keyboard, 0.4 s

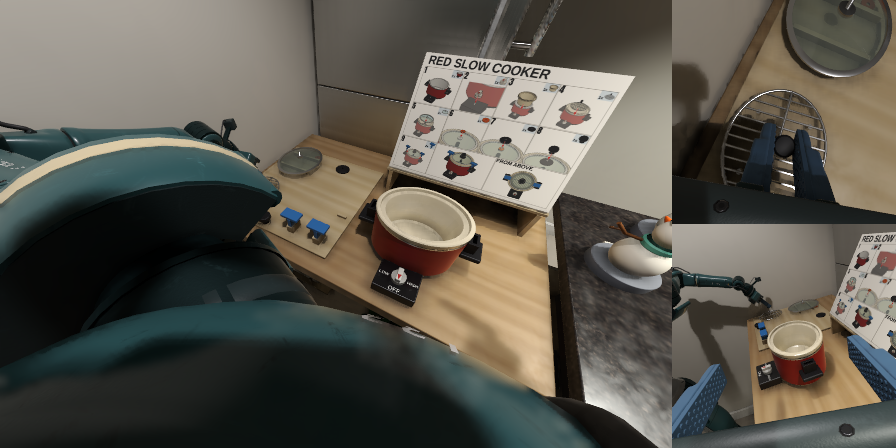R 485 161 108, -75 18 64, 65 0 76, 110. L -251 417 574, 19 82 54, 95 0 -32, 17. Base. Head 50 49. Camera 502, 0 75 66, 100 0 0

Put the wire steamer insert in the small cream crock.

L> d32 r51 s15 e7 x9
